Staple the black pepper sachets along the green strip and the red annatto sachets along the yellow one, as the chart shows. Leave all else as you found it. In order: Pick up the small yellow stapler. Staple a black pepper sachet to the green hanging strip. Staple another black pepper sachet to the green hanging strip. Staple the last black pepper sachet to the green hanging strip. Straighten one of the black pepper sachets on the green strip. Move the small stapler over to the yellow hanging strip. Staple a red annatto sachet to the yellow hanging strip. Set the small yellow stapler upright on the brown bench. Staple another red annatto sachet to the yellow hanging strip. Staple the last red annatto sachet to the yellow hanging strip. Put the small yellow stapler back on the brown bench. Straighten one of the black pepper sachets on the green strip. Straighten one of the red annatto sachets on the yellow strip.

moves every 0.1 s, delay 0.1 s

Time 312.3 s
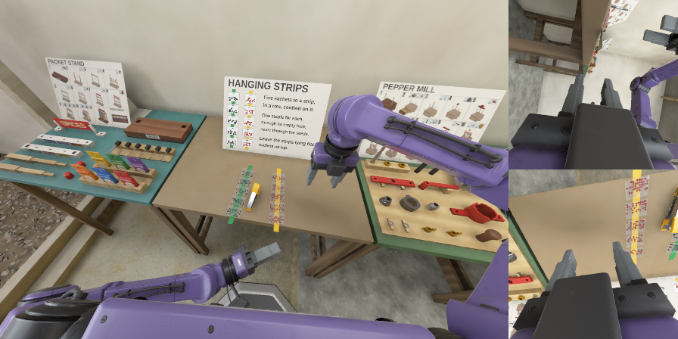C550 R550603323500600500401500513059e619561277 L520638287592500538500400501029e387624251

done
